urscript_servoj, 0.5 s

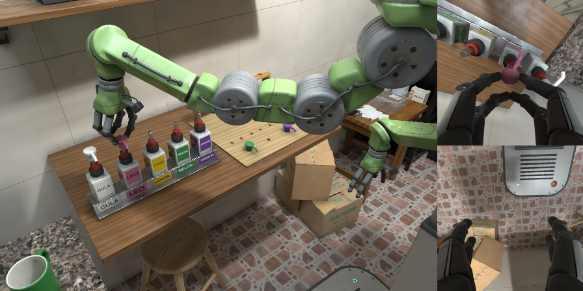R joints -3 -52 49 73 156 83 69, 252 -186 713, 0 0 -100, 0 100 0, 126, tips 18 -74 147, 18 74 147, -18 74 147, -18 -74 147. L joints 46 44 34 39 132 135 22, 523 641 1117, 16 10 -98, -47 88 2, 26, tips 18 21 146, 18 -21 146, -18 -6 142, -18 6 142. Torso joints 790. Base. Camera -244 773 1584, 70 -41 -58, -53 -85 -3
servoj([-0.0576, -0.9010, 0.8562, 1.2670, 2.7246, 1.4495, 1.2117]) # right
rq_move(0) # right
set_thumb([0.018, -0.074, 0.147]) # right
set_index([0.018, 0.074, 0.147]) # right
set_middle([-0.018, 0.074, 0.147]) # right
set_ring([-0.018, -0.074, 0.147]) # right
servoj([0.8029, 0.7701, 0.6018, 0.6750, 2.3033, 2.3619, 0.3903]) # left
rq_move(202) # left
set_thumb([0.018, 0.021, 0.146]) # left
set_index([0.018, -0.021, 0.146]) # left
set_middle([-0.018, -0.006, 0.142]) # left
set_ring([-0.018, 0.006, 0.142]) # left
set_torso([0.790])
set_base([0.000, 0.000, 0.0000])

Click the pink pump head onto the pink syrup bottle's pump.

servoj([-0.0558, -0.9011, 0.8551, 1.2666, 2.7259, 1.4470, 1.2106]) # right
servoj([0.8033, 0.7621, 0.6041, 0.6819, 2.3054, 2.3600, 0.3906]) # left
rq_move(172) # left
set_thumb([0.018, 0.029, 0.146]) # left
set_index([0.018, -0.028, 0.146]) # left
set_middle([-0.018, -0.023, 0.145]) # left
set_ring([-0.018, 0.023, 0.145]) # left
